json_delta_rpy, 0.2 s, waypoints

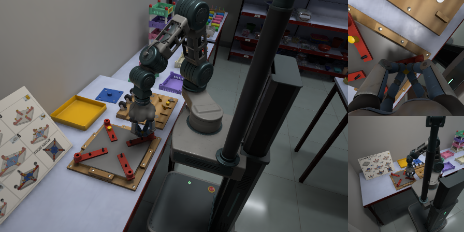R 301 121 74, 0 -1 -100, -96 27 0, 11, tips 0 -15 156, 15 0 156, 0 16 157, -16 0 157. Base. Camera 24 777 754, 17 -75 -63, -95 -29 9

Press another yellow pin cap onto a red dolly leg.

{"arm": {"position": {"x": 0.2, "y": 1.6, "z": -5.1}, "rotation": {"roll": 0.6, "pitch": 0.0, "yaw": 0.5}, "grip": 0.00, "thumb": {"thumb_x": 0.0, "thumb_y": 18.2, "thumb_z": -11.4}, "index": {"index_x": -29.7, "index_y": 0.0, "index_z": -19.8}, "middle": {"middle_x": 0.0, "middle_y": -30.9, "middle_z": -21.2}, "ring": {"ring_x": 30.0, "ring_y": 0.0, "ring_z": -20.0}}}
